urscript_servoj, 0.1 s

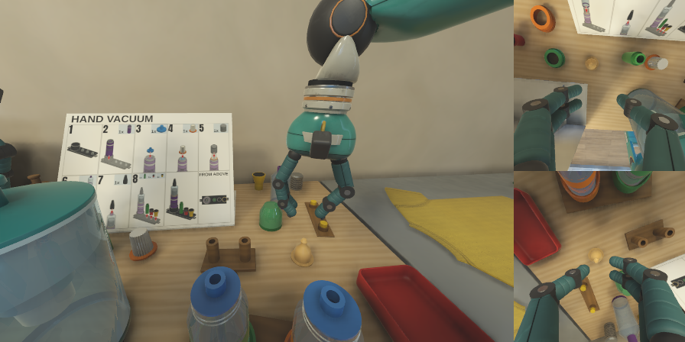R joints 100 55 -91 109 94 -70 5, 434 -113 909, 2 5 -100, 36 93 6, 28, tips 0 -23 145, 12 22 147, -12 22 147. L joints 109 85 -106 104 -76 72 -54, 450 361 965, 0 1 -100, 1 -100 -1, 50, tips 0 34 145, 12 -33 147, -12 -33 147. Torso joints 472. Base. Head -5 21. Camera 200 -9 1064, 93 -9 -35, -10 -100 0
servoj([1.7392, 0.9641, -1.5833, 1.9015, 1.6382, -1.2145, 0.0816]) # right
rq_move(199) # right
set_thumb([0.000, -0.023, 0.145]) # right
set_index([0.012, 0.022, 0.147]) # right
set_middle([-0.012, 0.022, 0.147]) # right
servoj([1.9039, 1.4912, -1.8432, 1.8168, -1.3200, 1.2563, -0.9398]) # left
rq_move(154) # left
set_thumb([0.000, 0.034, 0.145]) # left
set_index([0.012, -0.033, 0.147]) # left
set_middle([-0.012, -0.033, 0.147]) # left
set_torso([0.472])
set_base([0.000, 0.000, 0.0000])
set_head([-0.0957, 0.3616])

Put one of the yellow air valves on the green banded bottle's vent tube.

servoj([1.6788, 1.0092, -1.5803, 1.7747, 1.6461, -1.1971, -0.1018]) # right
rq_move(198) # right
set_index([0.012, 0.023, 0.147]) # right
servoj([1.9048, 1.4923, -1.8428, 1.8174, -1.3201, 1.2570, -0.9397]) # left
set_middle([-0.012, -0.034, 0.147]) # left
set_base([0.000, 0.000, -0.0001])
